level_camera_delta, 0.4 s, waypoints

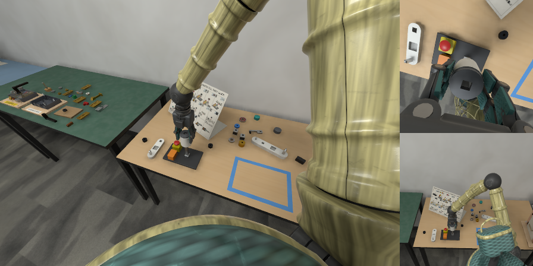R -69 520 499, 0 100 1, 95 1 -32, 54. Base. Head -16 45. Camera 698, 0 71 71, 100 0 0

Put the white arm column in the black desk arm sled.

R501510500500500500492 B500500500 E501500
